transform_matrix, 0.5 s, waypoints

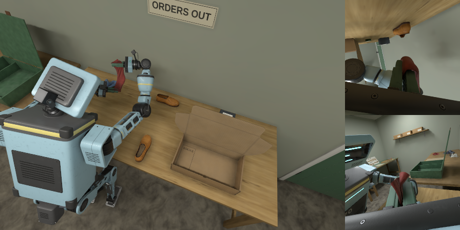R 575 -132 384, -31 95 7, 95 31 1, 4. L 555 -110 156, 29 -93 -24, 90 19 38, 4. Base. Camera -269 -641 1071, 60 6 -79, 19 -98 6
right matrix: 0.013 0.949 -0.314 0.575 -0.065 0.314 0.947 -0.132 0.998 0.008 0.066 0.384; gripper: 0.004
left matrix: 0.310 0.904 0.295 0.555 0.329 0.189 -0.925 -0.110 -0.892 0.384 -0.239 0.156; gripper: 0.004
base: 0.000 0.000 0.000

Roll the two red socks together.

right matrix: 0.011 0.949 -0.314 0.575 -0.062 0.314 0.947 -0.129 0.998 0.009 0.062 0.369; gripper: 0.000
left matrix: -0.396 0.869 0.297 0.556 0.110 0.367 -0.924 -0.109 -0.911 -0.333 -0.241 0.155; gripper: 0.000
